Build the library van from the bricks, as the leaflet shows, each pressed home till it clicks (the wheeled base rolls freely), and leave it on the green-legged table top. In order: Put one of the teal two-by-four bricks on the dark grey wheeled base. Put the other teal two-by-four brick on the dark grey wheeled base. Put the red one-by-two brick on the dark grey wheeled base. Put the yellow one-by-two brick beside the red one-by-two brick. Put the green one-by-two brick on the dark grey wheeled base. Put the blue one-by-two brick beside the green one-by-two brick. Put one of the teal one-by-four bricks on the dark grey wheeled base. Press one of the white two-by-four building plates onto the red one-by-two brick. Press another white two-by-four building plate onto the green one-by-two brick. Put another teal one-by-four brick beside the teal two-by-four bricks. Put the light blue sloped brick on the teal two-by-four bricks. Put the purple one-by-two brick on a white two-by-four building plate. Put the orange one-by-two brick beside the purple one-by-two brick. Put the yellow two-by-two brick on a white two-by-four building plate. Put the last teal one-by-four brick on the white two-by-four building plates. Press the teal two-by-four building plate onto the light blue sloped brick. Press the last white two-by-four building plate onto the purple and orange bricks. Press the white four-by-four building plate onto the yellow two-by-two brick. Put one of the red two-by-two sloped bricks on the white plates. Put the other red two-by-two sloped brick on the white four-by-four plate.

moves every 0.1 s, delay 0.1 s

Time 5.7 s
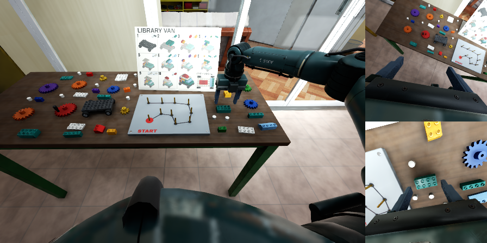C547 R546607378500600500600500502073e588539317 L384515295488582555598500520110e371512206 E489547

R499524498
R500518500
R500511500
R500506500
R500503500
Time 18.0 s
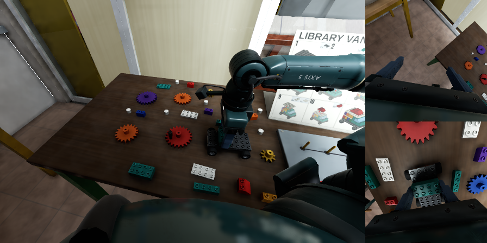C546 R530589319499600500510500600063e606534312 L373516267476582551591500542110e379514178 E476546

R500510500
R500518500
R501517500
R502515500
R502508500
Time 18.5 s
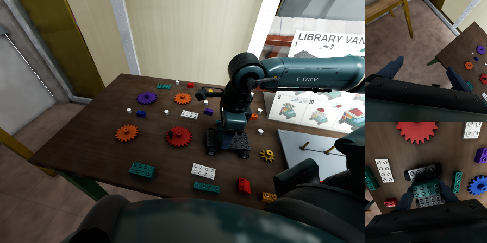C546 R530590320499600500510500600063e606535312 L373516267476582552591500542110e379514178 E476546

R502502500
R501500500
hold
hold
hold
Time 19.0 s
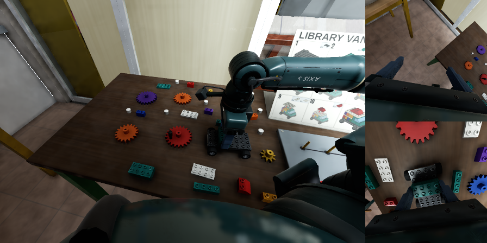C546 R530590319499600500510500600063e606534312 L373516267476582551591500542110e379514178 E476546

R500500500499500500511
hold
hold
hold
R500493500
R500481500
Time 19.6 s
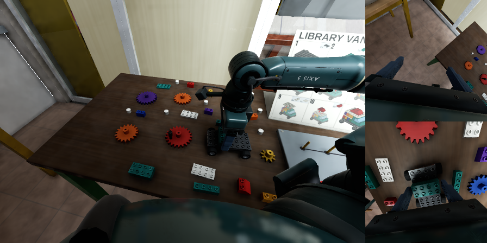C546 R530589319499600499510501600074e606534312 L373516267476582551591500542110e379514178 E476546

R494478497500496500500
R483486493500490500500e485489514
R475494490500485499500
R473498490500483499500
R473500489500482500500
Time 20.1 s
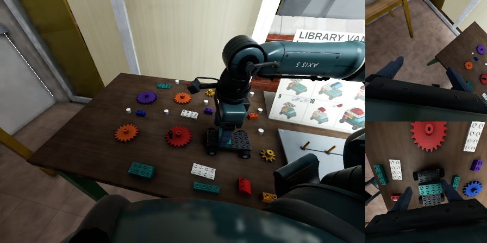C546 R523582316500600500493500600074e596529320 L373516267476582551591500542110e379514178 E476546

R473500489500482501500
R473500490500482501500
R473500490500482500500
R473500489500482500500
R474500489500482500500
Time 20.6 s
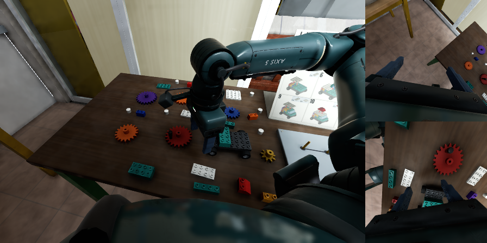C546 R508582310500600499460500592074e580527329 L373516267476582551591500542110e379514178 E476546

R474500490500482500500
R473500490500482500500e468495510
R473500490500482501500e467495507
R474500489501482501500
R474500489500482500500
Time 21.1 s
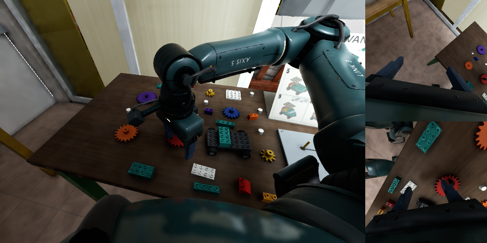C546 R494582305500600500431500573074e562526334 L373516267476582551591500542110e379514178 E476546

R473500489500482500500
R473500490500482500500
R474500490500482500500
R474502490500482500500
R474505490500482500500
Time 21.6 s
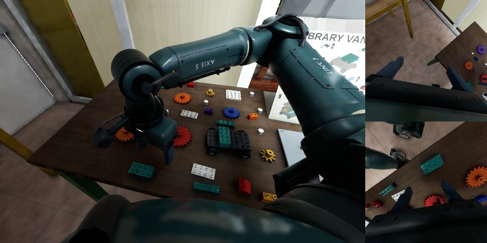C546 R479582299500600500411500545074e544526335 L373516267476582551591500542110e379514178 E476546

R478508491500484501500
R483512493500488501500
R490512496500493500500
R496508499500497500500
R500504500
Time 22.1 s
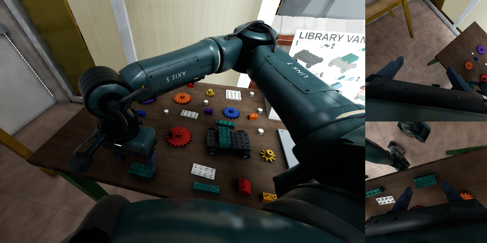C546 R470587295500600500403500524074e535529334 L373516267476582551591500542110e379514178 E476546

hold
R500500500
hold
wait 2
R502510500
R504521500
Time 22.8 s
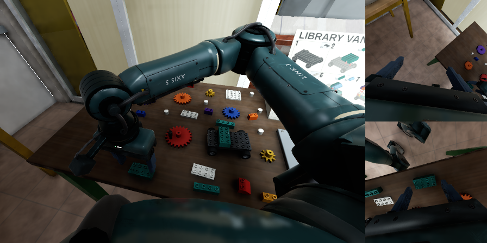C546 R470588295500600500403500524074e535530334 L373516267476582551591500542110e379514178 E476546

R503522500
R500517500
R500512500500499500500
R500506500
R500502500500500500500
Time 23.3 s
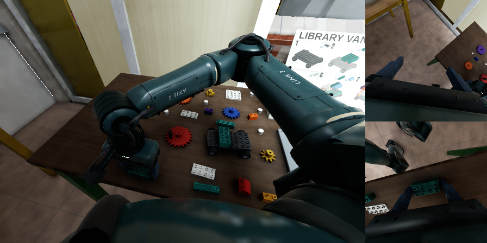C546 R471597295500600500403500523074e535535334 L373516267476582551591500542110e379514178 E476546

R500501500
hold
R500500500500500500478
hold
hold
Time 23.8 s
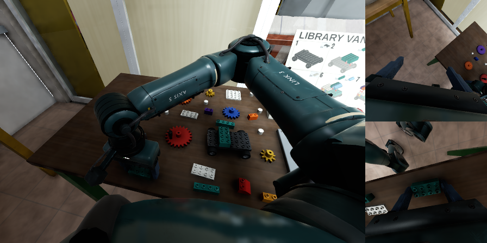C546 R471598295500600500403500523064e535535334 L373516267476582551591500542110e379514178 E476546

hold
hold
hold
R500490500e501491500
R501480501500501500500
R504475502500507500500
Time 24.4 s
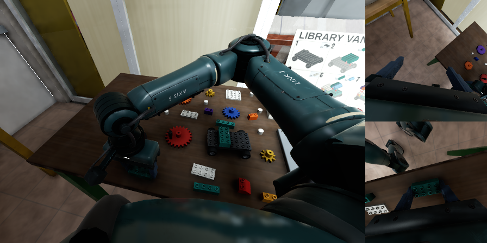C546 R471595295500600500403500523063e536532334 L373516267476582551591500542110e379514178 E476546

R507475503500513500500
R511476505500516500500
R515478507500518500500
R518483508500518500500
R521488510500518500500
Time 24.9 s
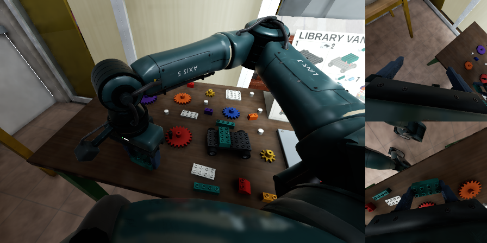C546 R477582298500600500412500548063e544525335 L373516267476582551591500542110e379514178 E476546

R523492511500518500500
R524495512500518500500
R525498512500518500500
R525500512500518499500
R525500512500518499500e530498495
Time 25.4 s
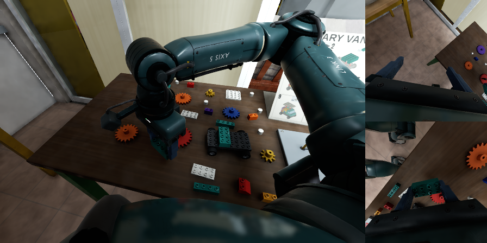C546 R490579304499600500434499575063e561525334 L373516267476582551591500542110e379514178 E476546

R525500512500518500500e531498493
R525500511500518500500
R525500512500518500500
R524500512500518500500
R524500512500518500500
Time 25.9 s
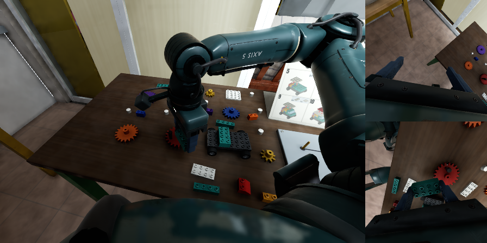C546 R503579311500600500463500593063e578525330 L373516267476582551591500542110e379514178 E476546

R525500512500518500500
R525501512500518500500
R525501512500518499500
R524501511500517499500
R521503510500514500500
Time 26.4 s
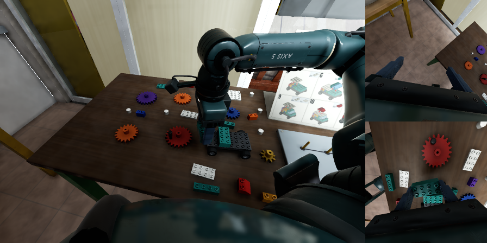C546 R517579317500600500497500600063e593528322 L373516267476582551591500542110e379514178 E476546

R518505508500510500500
R510505505500506500500
R503503502
R500502500
hold
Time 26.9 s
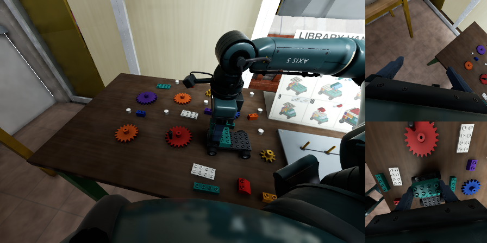C546 R523581320500600500510500599063e598530319 L373516267476582551591500542110e379514178 E476546

hold
hold
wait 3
R499505501
R499511502
R499512502
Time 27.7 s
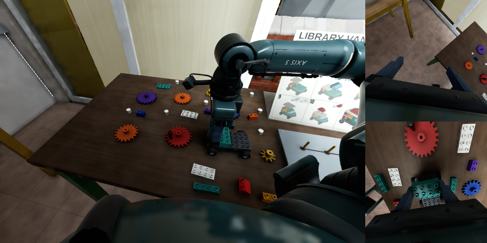C546 R522584320500600500510500600063e598531319 L373516267476582551591500542110e379514178 E476546

R500510501e499500500
R501508500
R501507499
R501506500
R500505500
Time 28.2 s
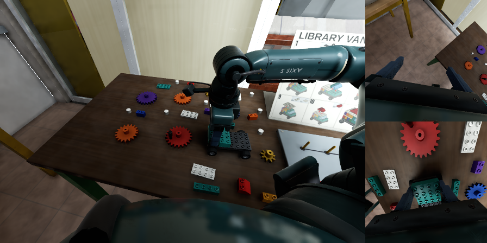C546 R523588320500600500510500600063e598532319 L373516267476582551591500542110e379514178 E476546

R500503499
R500501498
R500502498
R500503499
R500510500
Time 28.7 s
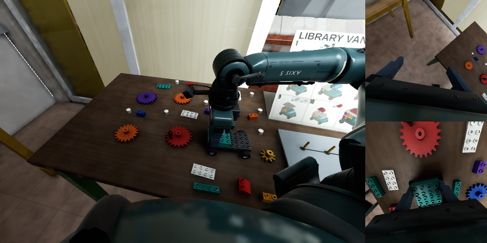C546 R522589320500600500510500600063e598532319 L373516267476582551591500542110e379514178 E476546

R500517500
R501517500
R502515500
R502508500
R502502500
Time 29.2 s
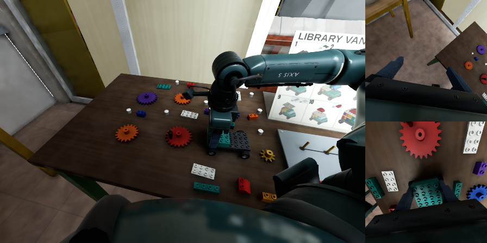C546 R522590321499600500510500600063e598533319 L373516267476582551591500542110e379514178 E476546

R501500500
R501500500
hold
hold
hold
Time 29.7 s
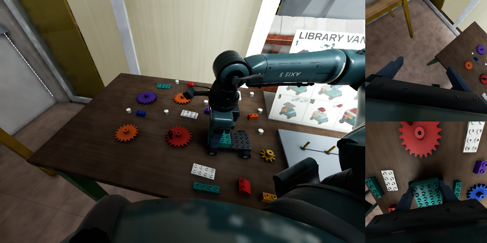C546 R523590320500600500510500600063e598533319 L373516267476582551591500542110e379514178 E476546

R500500500500500500511
hold
hold
hold
R500493500
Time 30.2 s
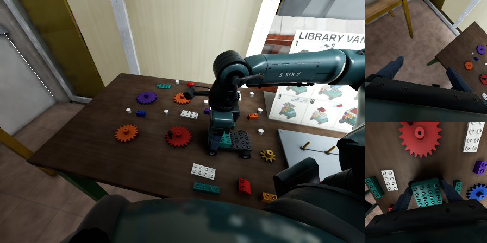C546 R523590320500600500510500600074e598533319 L373516267476582551591500542110e379514178 E476546

R500481500
R498478509500500501500
R495486525500501503500
R493494539500501504500
R492498546501501505500e497497503
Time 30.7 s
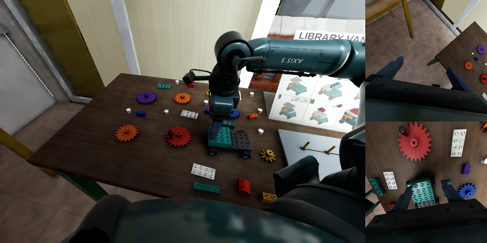C546 R521582330496600500511500599074e597531319 L373516267476582551591500542110e379514178 E476546

R492500549502502506460
R492500550502502507460
R492500550501501507460
R491500551502501506465
R491500550502502506500
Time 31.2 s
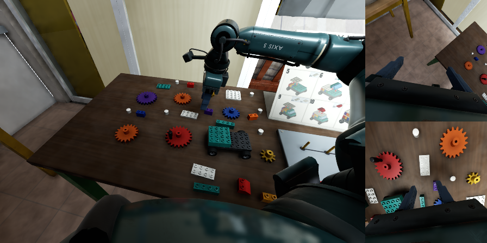C546 R516582357484599502514500599042e592532323 L373516267476582551591500542110e379514178 E476546

R491500550502502507500
R491500550502502507500
R491500550501501507500
R491499550501501507500
R491500550502502506500
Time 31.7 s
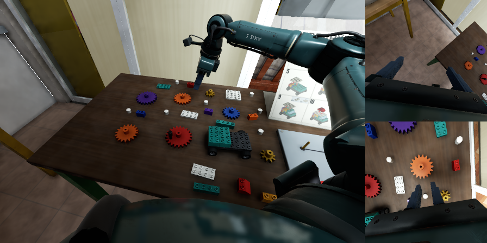C546 R511582384472596504517500599025e580534329 L373516267476582551591500542110e379514178 E476546

R492501547502502506500
R492504543501501506500
R494507534501501505500
R496511521
R498511511501501501500
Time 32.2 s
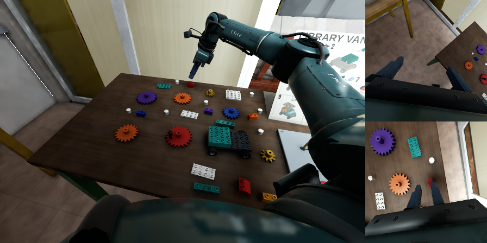C546 R507584404464593506519500598025e563536335 L373516267476582551591500542110e379514178 E476546

R499508505
R499504502
hold
hold
hold
hold
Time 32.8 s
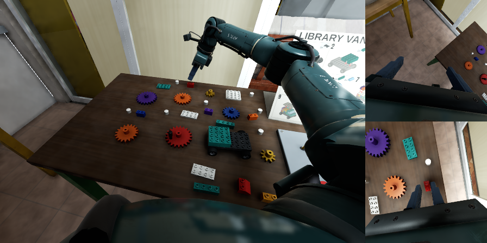C546 R507587405463593507519500598025e562538335 L373516267476582551591500542110e379514178 E476546

hold
R500509500500498500500
R500518500501497500500
R499521500
R500517500
R500511500
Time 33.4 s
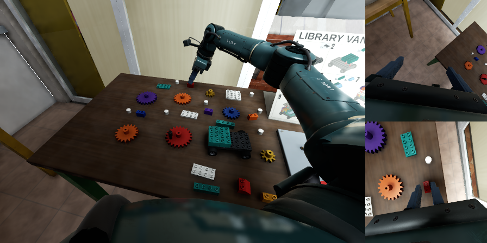C546 R507593405463593507517499599025e562541335 L373516267476582551591500542110e379514178 E476546

R500507500
hold
hold
R500500500500500500482
hold
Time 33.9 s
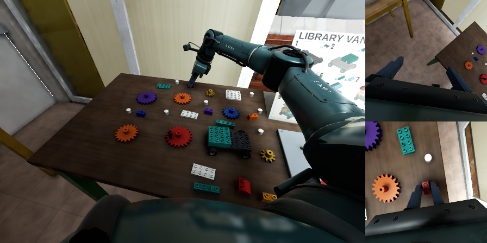C546 R507596405463593507517499599024e562542335 L373516267476582551591500542110e379514178 E476546

hold
hold
hold
hold
R500490500
R501480499500499500500
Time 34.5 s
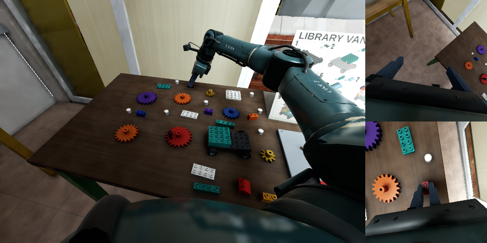C546 R507595405463593507517499599015e562541335 L373516267476582551591500542110e379514178 E476546

R503472495500493499500
R506471489501488497500e506482499 Le500500500
R509472482501484496500
R512476476501483496500
R514485471500483496500
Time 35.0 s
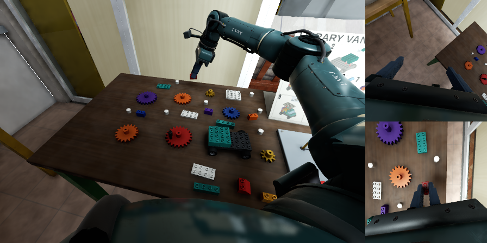C546 R510580398467594501494497600015e568533334 L373516267476582551591500542110e379514178 E476546

R515491468500482496500
R516497467500482497500
R516499467500482497500
R516500467499482498500
R516500466499482498500
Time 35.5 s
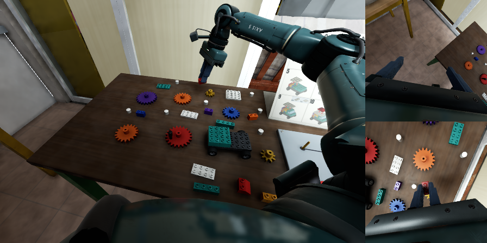C546 R519578380474596492461497592015e583533328 L373516267476582551591500542110e379514178 E476546

R516501466499483498500
R516500467499483498500
R516500467499482499500
R516500467498482499500
R517500466498482499500
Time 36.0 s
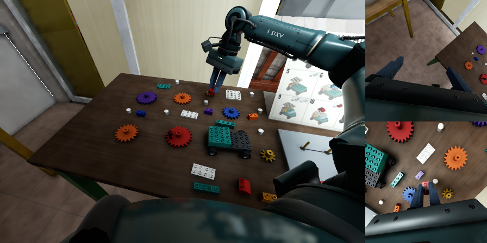C546 R528578362481597483433500574015e594534322 L373516267476582551591500542110e379514178 E476546

R516500467498482500500
R516500467497482500500e517500486
R516500467497482500500e515497486
R516500467497482501500
R516500467497483501500
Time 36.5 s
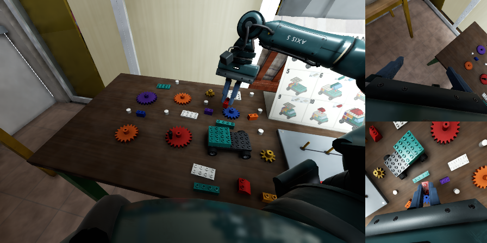C546 R537577344488596474412502548015e604534314 L373516267476583551591500542110e379514178 E476546

R516500467497483501500
R516500466496483501500
R516500467496483502500
R516501469496483502500
R513503474497487502500
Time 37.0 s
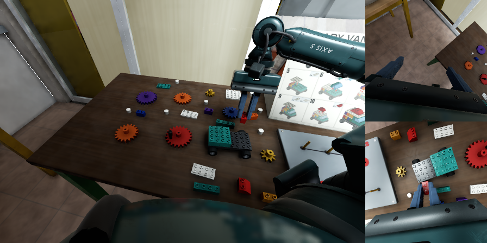C546 R546577326495594465401501517015e612535304 L373516267476582551591500542110e379514178 E476546

R509504481498492501500
R505504490
R502504497499499500500
hold
hold
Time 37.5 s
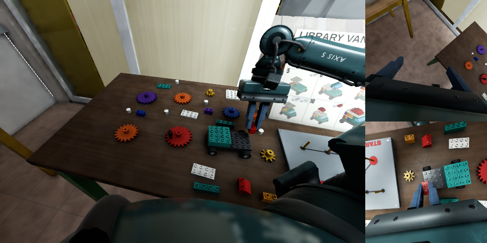C546 R549579321496593463400500510015e614536301 L373516267476582551591500542110e379514178 E476546

hold
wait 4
R499513501
R499523501
R500519501500501500500
R500509500
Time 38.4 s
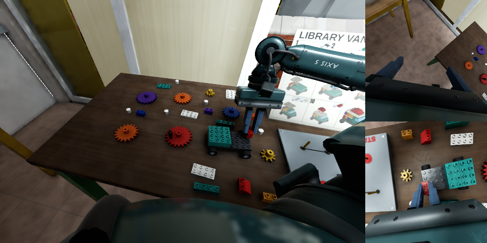C546 R549586321496593462401500510015e614537301 L373516267476582551591500542110e379514178 E476546

R500503499
R500502498
hold
R500503499
R500506499
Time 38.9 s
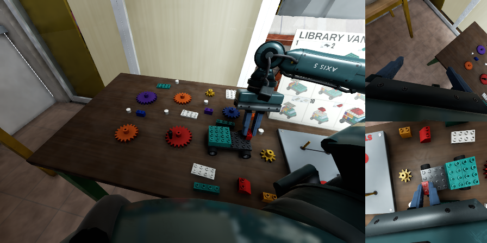C546 R549587321496593463401500510015e615537301 L373516267476582551591500542110e379514178 E476546

R500509499
R500507499
hold
R501504499
R501502500
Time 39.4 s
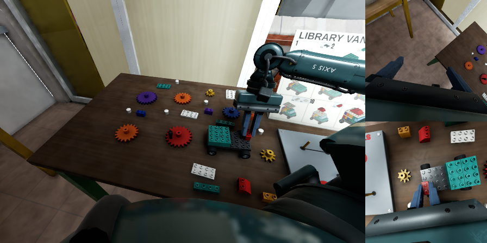C546 R549587321495593462401499511015e615537301 L373516267476582551591500542110e379514178 E476546

R501501500
hold
hold
hold
R500501500500500500510
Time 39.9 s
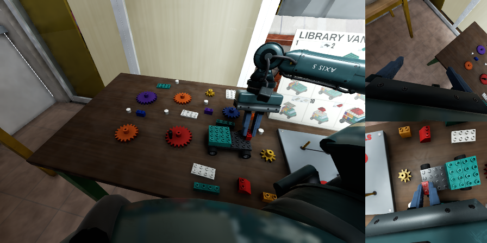C546 R549587321496593462401500511015e614537301 L373516267476582551591500542110e379514178 E476546

R500501500500500500506
hold
hold
R500493500
R500482500
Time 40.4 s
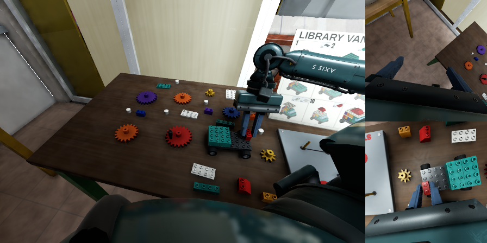C546 R549587321496593462401500510021e614537301 L373516267476582551591500542110e379514178 E476546

R498476501502497501500
R496477502506492502500
R493481503509488503500
R488484504511486503500
R484488504511486502520
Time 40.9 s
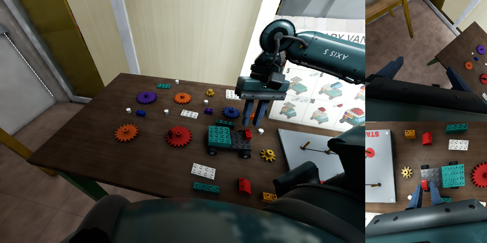C546 R545575322497596474400496494021e613535303 L373516267476582551591500542110e379514178 E476546

R482493505511486502500
R480497505511485502500e490493512
R479498505511485501500
R480499506510486500500
R481500505510487500500
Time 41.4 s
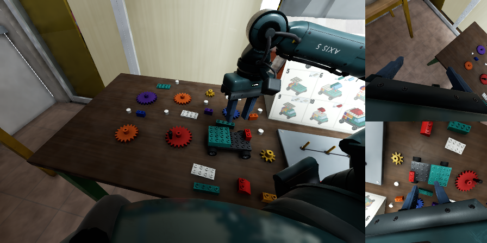C546 R535574325500600493406497466041e607533310 L373516267476582551591500542110e379514178 E476546

R486500504507490500500
R494500502503495500500
hold
hold
hold
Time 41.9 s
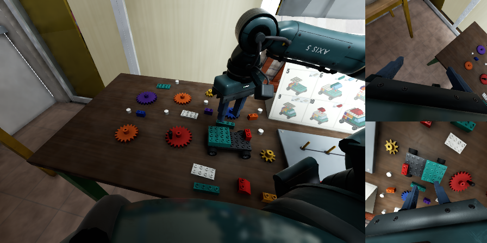C546 R531574326500600500409500458041e604532313 L373516267476582551591500542110e379514178 E476546

B500501497
B499505488
B498510476
R499500499 B498515463
B497520451
B497524441
